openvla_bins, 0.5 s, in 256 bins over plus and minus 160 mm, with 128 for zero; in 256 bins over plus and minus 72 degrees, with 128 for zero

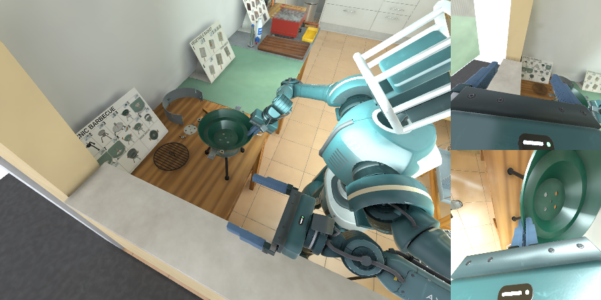R 113 -73 963, -47 47 75, -86 -44 -27, 3. L 43 106 440, -88 -32 35, 47 -70 54, 110. Base. Camera 941, 0 -62 -78

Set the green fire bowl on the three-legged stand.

127 136 134 125 131 133 0 128 128 128 128 128 128 255 128 128 128
